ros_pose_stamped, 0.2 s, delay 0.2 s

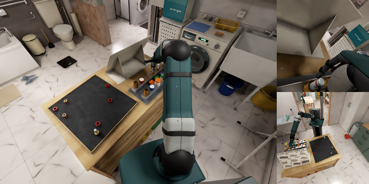R 708 -204 109, 0 0 -100, 95 -32 0, 8, tips 9 29 125, 23 61 126, 7 44 69. Base. Head -18 52. Camera 12 149 778, 59 -19 -79, -31 -95 0
pose: {position: {x: 0.7076, y: -0.2037, z: 0.1087}, orientation: {x: 0.814, y: 0.581, z: 0.001, w: 0.001}}
gripper: {position: 0.0081}
thumb: {thumb_x: 0.0093, thumb_y: 0.0293, thumb_z: 0.1246}
index: {index_x: 0.0233, index_y: 0.0607, index_z: 0.1256}
middle: {middle_x: 0.0066, middle_y: 0.0442, middle_z: 0.0688}
base: {forward: 0.0000, left: 0.0000, turn_left: 0.000}
head: {pan: -0.317, tilt: 0.904}

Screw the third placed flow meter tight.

pose: {position: {x: 0.7077, y: -0.2037, z: 0.1086}, orientation: {x: 0.814, y: 0.581, z: 0.001, w: 0.001}}
gripper: {position: 0.0000}
thumb: {thumb_x: 0.0152, thumb_y: 0.0483, thumb_z: 0.1220}
index: {index_x: 0.0212, index_y: 0.0413, index_z: 0.1205}
middle: {middle_x: 0.0066, middle_y: 0.0441, middle_z: 0.0680}
